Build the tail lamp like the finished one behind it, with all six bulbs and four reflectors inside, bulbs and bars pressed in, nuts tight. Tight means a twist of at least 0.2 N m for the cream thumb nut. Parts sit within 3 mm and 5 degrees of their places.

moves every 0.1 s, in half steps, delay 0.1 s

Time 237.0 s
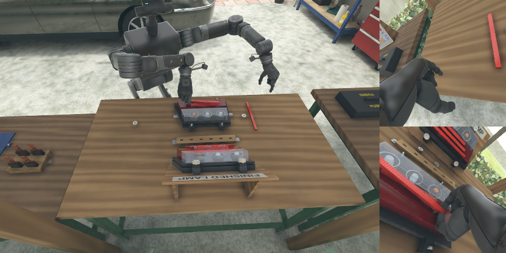C551 R497676436497600492503492400002t519534607i518557608m507545563r490543555l478542551e435608421 L613677471500600500446500584047t515495625i515411626m506457574r490460566l479461560e573627565

R494496500506486500500
R496494498506486500500
R497494500506488500500
R497496500503492500500
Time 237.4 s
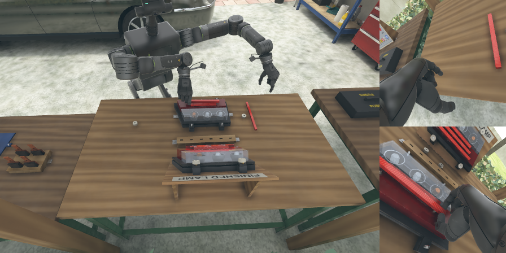C551 R497676436497600496512496401002t519534607i518557608m507545563r490543555l478542551e432608419 L613677471500600500446500584047t515495625i515411626m506457574r490460566l479461560e573627565

hold
hold
R499498501
hold
hold
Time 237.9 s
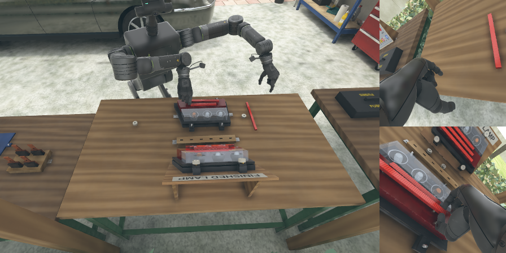C551 R497676436497600497515497401002t519534607i518557608m507545563r490543555l478542551e432609418 L613677471500600500446500584047t515495625i515411626m506457574r490460566l479461560e573627566

R497502500502500496500e500496503
R496504501e496498498
R496502501501502499500
R499500501500502503500
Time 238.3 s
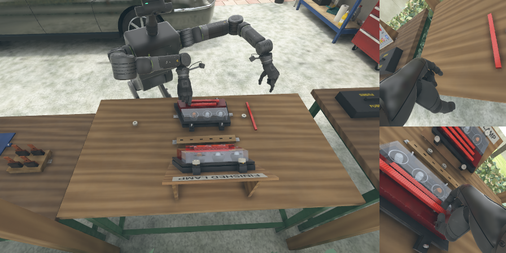C551 R497676436499600497514498401002t519534607i518557608m507545563r490543555l478542551e431608418 L613677471500600500446500584047t515495625i515411626m506457574r490460566l479461560e573627565

R500500500500500503500
R497498500500498503500
R497498500
hold
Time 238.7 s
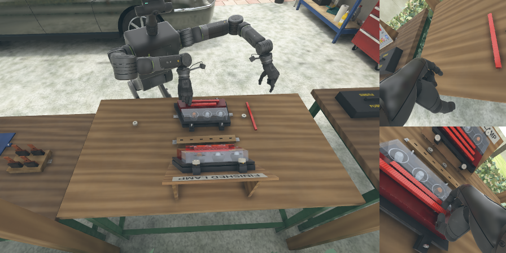C551 R497676436497600497515498401002t519534607i518557608m507545563r490543555l478542551e432608419 L613677471500600500446500584047t515495625i515411626m506457574r490460566l479461560e573627565

hold
Rt501519489
hold
hold
R496502501500500497500
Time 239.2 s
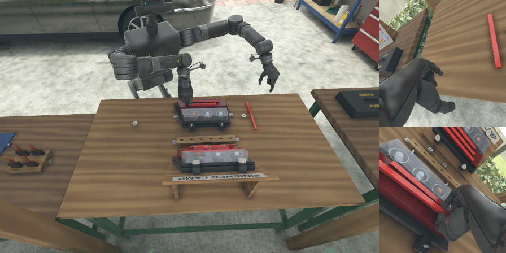C551 R497676436497600497515498401002t519534607i518557608m507545563r490543555l478542551e432608419 L613677471500600500446500584047t515495625i515411626m506457574r490460566l479461560e573627565

R496504501500500494500
R496506501500502494500
hold
R497502500500502497500
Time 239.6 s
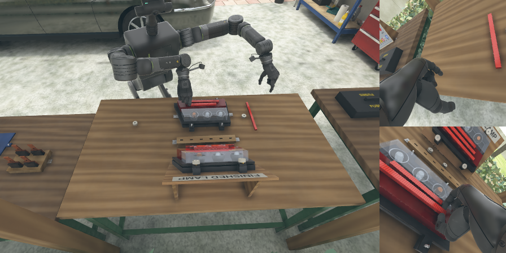C551 R497678436499600498514498401002t518534607i518557608m507545563r490543555l478542551e431609418 L613677471500600500446500584047t515495625i515411626m506457574r490460566l479461560e573627565

R497502500500500497500
R497502500
hold
hold
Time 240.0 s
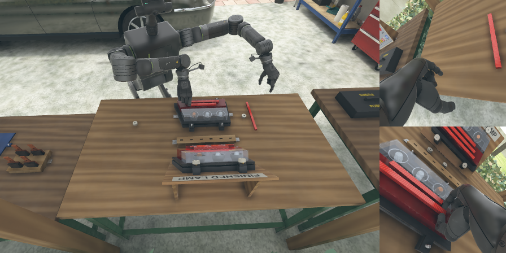C551 R497678436501600498514498401002t518534607i518557608m507545563r490543555l478542551e431610418 L613677471500600500446500584047t515495625i515411626m506457574r490460566l479461560e573627565

Rt500510495i502490494
Rt500501500i500499500
Rt500499500i500501500
Rt500498500i500502500
Rt500497500i500502499
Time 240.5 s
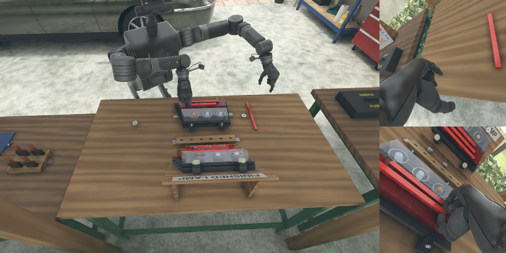C551 R497678436501600498514498401003t518533606i518558608m507545563r490543555l478542551e431610418 L613677471500600500446500584047t515495625i515411626m506457574r490460566l479461560e573627565

Rt500496501i500503500
Rt500495501
Rt500495501
hold
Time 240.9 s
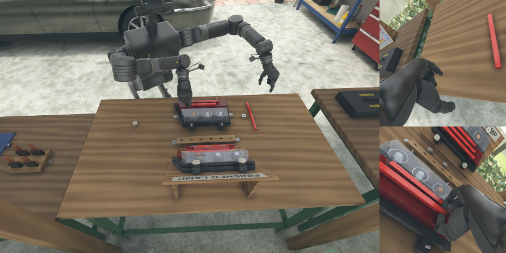C551 R497678436501600498514498401007t519531605i518561608m507545563r490543555l478542551e431610418 L613677471500600500446500584047t515495625i515411626m506457574r490460566l479461560e573627565

Rt500496502
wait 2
R497486503500490500500
R500472506500476500500t500497502
R506468513499454499500t500499501i500501500m500500501r500499501l500500501
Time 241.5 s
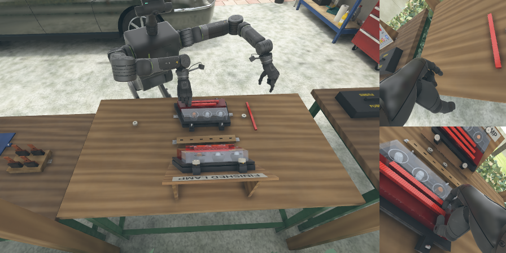C551 R497677436500600498518498402010t519528607i518561608m507545563r490543555l478542551e429609417 L613677471500600500446500584047t515495625i515411626m506457574r490460566l479461560e573627565

R515478522500438500500t499503500i499502500m500499505r500498504l500498504e466492490
R520488528499428501500t499504499m500499506l500499503e467498487
R523492531499424501500m500500506r500498506l501498505
R523494531500424500500m500500506r500500504l500500503
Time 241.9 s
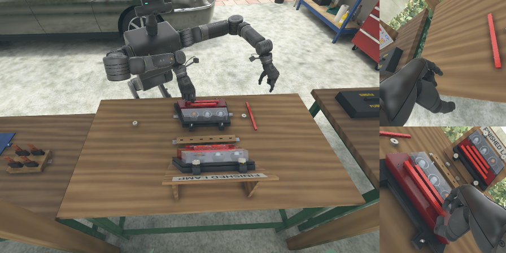C551 R501673440501600498557498418009t518530607i518563608m507544568r490541559l478540554e423608415 L613677471500600500446500584047t515495625i515411626m506457574r490460566l479461560e573627565

R523496531500424500500m500499505r500500503l500500503
R520498531500426500500r500500502l500500502e477518486
R519498526499430501500r500500502
R511498517500454500500m500500501l501500501
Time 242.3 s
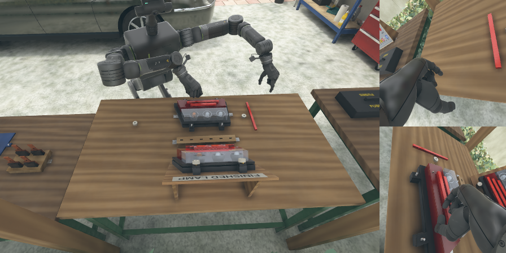C551 R506673447501600498590498457007t518531606i518563608m507543573r490541563l478540558e418612412 L613677471500600500446500584047t515495625i515411626m506457574r490460566l479461560e573627565

Rr500500502l501500501
hold
Rl500499501
R497498500500500500500r500499501
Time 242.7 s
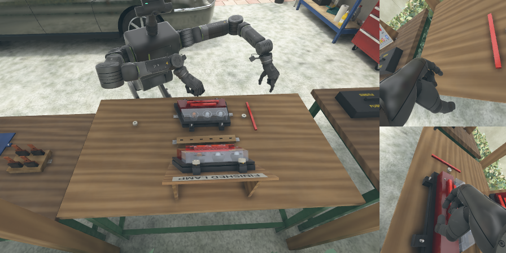C551 R507673448501600498596499471007t518531606i518563608m507543574r490540566l479539559e417613412 L613677471500600500446500584047t515495625i515411626m506457574r490460566l479461560e573627566

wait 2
B500501499
B501505496
B501512491
B502519486
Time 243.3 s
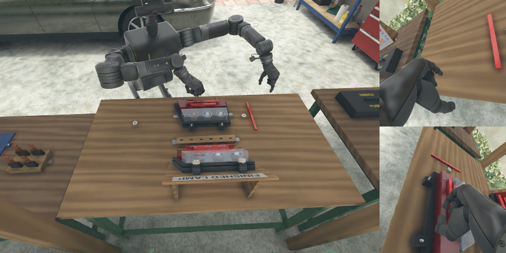C551 R507673448501600498595498469007t518531606i518563608m507543574r490540566l479539559e418613413 L614677470500600500447500585047t515495625i515411626m506457574r490460566l479461560e575627565

B503525482
B505530478
B506535474
B506541469
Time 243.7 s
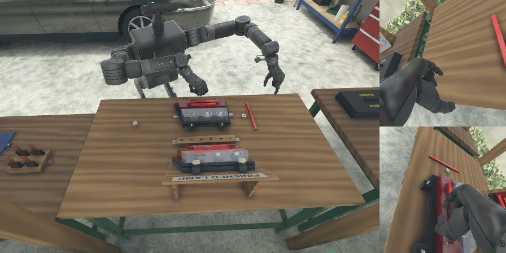C551 R514673449501600498593499464007t518531606i518563608m507543574r490540566l479539559e422613419 L622677464500600500452500588047t515495625i515411626m506457574r490460566l479461560e588627561

B507546466
B508551462
B509554460
B509558457
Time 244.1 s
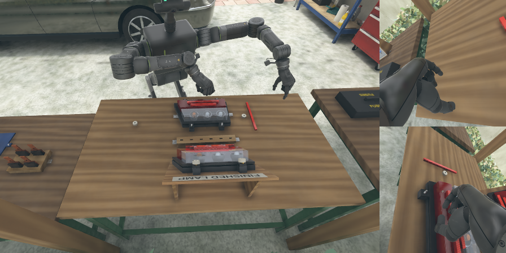C551 R524673449501600498589499454007t518531606i518563608m507543574r490540566l479539559e429613430 L633677453500600500462500592047t515495625i515411626m506457574r490460566l479461560e610627553

B510560454
B511564451
B512565450
B512567450
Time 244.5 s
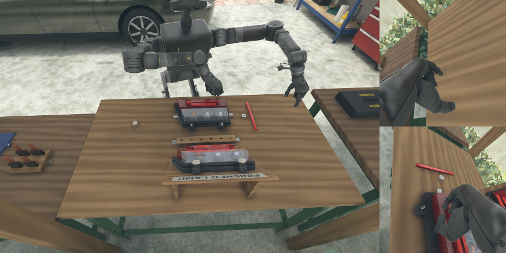C551 R536673448500600498581498442007t518531606i518563608m507543574r490540566l479539559e440613442 L645677437500600500475500597047t515495625i515411626m506457574r490460566l479461560e636627539

B511567450
B511568450
B511567450
B512566450
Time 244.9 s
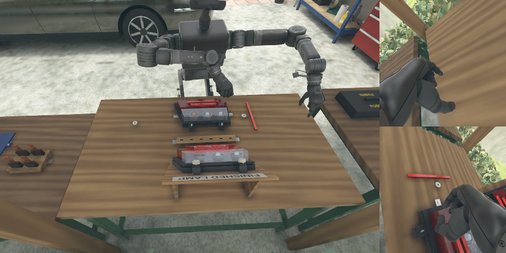C551 R550673445500600498572499431007t518531606i518563608m507543574r490540566l479539559e453613453 L656677418500600500489500599047t515495625i515411626m506457574r490460566l479461560e662627520

B511565451
B511563452
B510559456
B510557458
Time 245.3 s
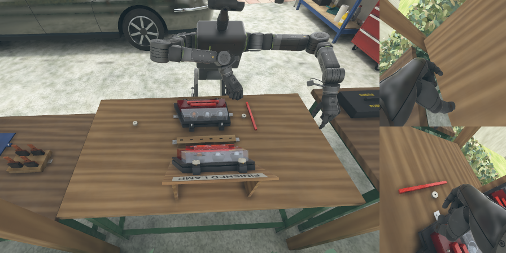C551 R562673440500600498562499422007t518531606i518563608m507543574r490540566l479539559e467613461 L663677399500600500503500600047t515495625i515411626m506457574r490460566l479461560e683627499

B508553461
B507549463
B507543467
B506538471
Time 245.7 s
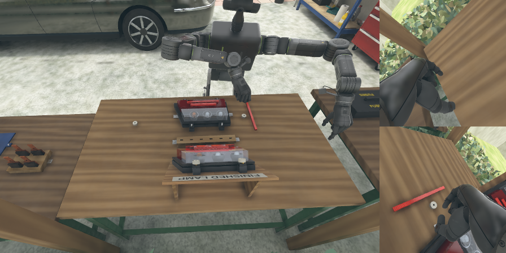C551 R571673435499600498553499415007t518531606i518563608m507543574r490540566l479539559e479613467 L667677384500600500514500599047t515495625i515411626m506457574r490460566l479461560e698627481

B505533475
B504527479
B503522484
B502516488
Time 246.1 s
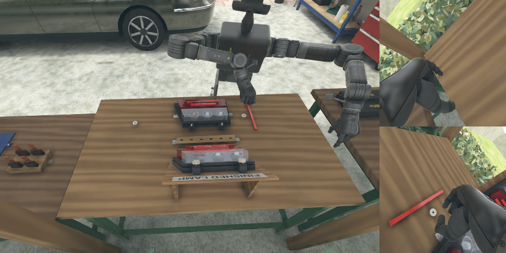C551 R576673432499600498548499412007t518531606i518563608m507543574r490540566l479539559e486613469 L668677374500600500520500598047t515495625i515411626m506457574r490460566l479461560e705627470

B501509493
hold
hold
hold
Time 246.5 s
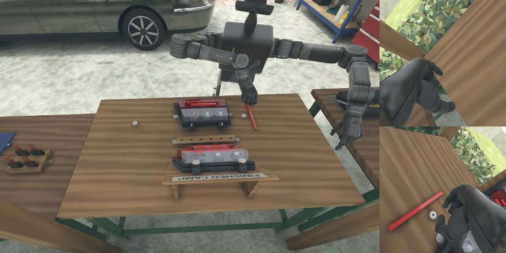C551 R576673431499600498547499412007t518531606i518563608m507543574r490540566l479539559e487613470 L668677373500600500521500598047t515495625i515411626m506457574r490460566l479461560e706627468

hold
hold
R506504483500482500500t500497500i500502499
R512510465500462500500 L497496503
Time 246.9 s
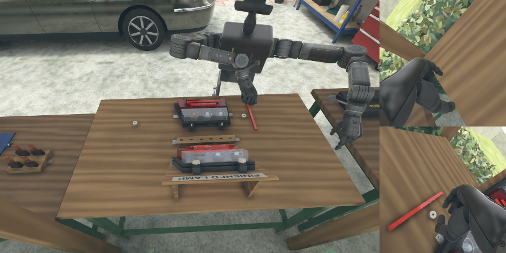C551 R577673430499600498550499413008t518531606i518563608m507543574r490540566l479539559e487614469 L668677373500600500521500598047t515495625i515411626m506457574r490460566l479461560e706627468

R515522446500444500500
R520530439499434501500i500501500
R521538434499428501500
R523540436499426501500
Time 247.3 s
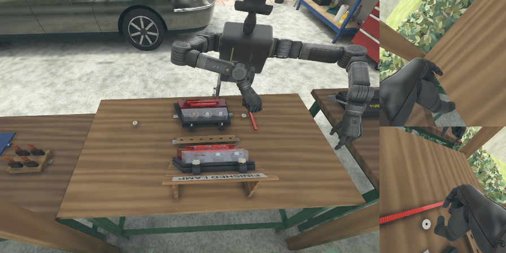C551 R581679418499600498581500442011t518528606i518565607m507543574r490540566l479539559e489624465 L668677373500600500521500598047t515495625i515411626m506457574r490460566l479461560e706627468

R520544436499426501500
R520546439496426501500
R515546448497432500500
R512542459497442500500
